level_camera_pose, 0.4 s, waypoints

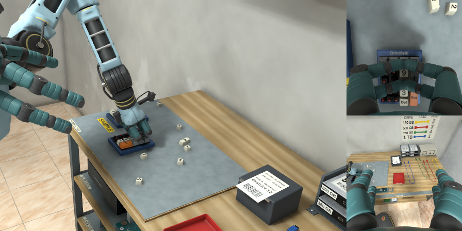R -147 242 502, 78 47 41, 46 1 -89, 112, tips 19 -66 131, 19 66 131, -19 66 131, -19 -66 131. L -71 669 1088, 28 94 18, 52 1 -85, 0, tips 19 6 109, 19 -7 109, -19 -6 104, -19 5 104. Base. Camera 705, 2 48 88, 100 -5 0
R463560375578547541546501411112t500500500i500500500m500500500r500500500 L482667522528594518552501415000t500500500i500500500m500500500r500500500 B500500500

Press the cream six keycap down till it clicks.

R464560376578548541546501411112 L482667522529594518552501415000t500499499i500503498m500499503r500501504
